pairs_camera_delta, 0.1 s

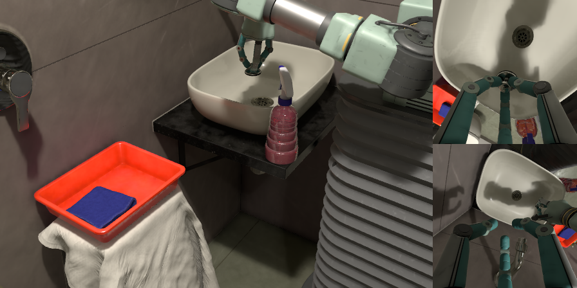R 161 -528 1405, 1 84 54, -61 43 -66, 30, tips 0 -23 147, 20 12 147, -20 12 147. L 103 -224 1388, -9 79 61, 85 -25 46, 16, tips 0 16 146, 13 -7 147, -14 -8 146. Camera 1482, -1 -84 -54

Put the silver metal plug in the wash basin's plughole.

R: position x=+0 y=+0 z=+0 rotation rx=+0.1 ry=+0.0 rz=+0.0 grip=+1 thumb thumb_x=+0 thumb_y=+0 thumb_z=+0 index index_x=+0 index_y=+0 index_z=+1 middle middle_x=+0 middle_y=+0 middle_z=+1 | L: position x=+27 y=+1 z=+54 rotation rx=+0.3 ry=-0.7 rz=-0.5 grip=-15 thumb thumb_x=+0 thumb_y=-8 thumb_z=-4 index index_x=-11 index_y=+6 index_z=-6 middle middle_x=+11 middle_y=+5 middle_z=-6
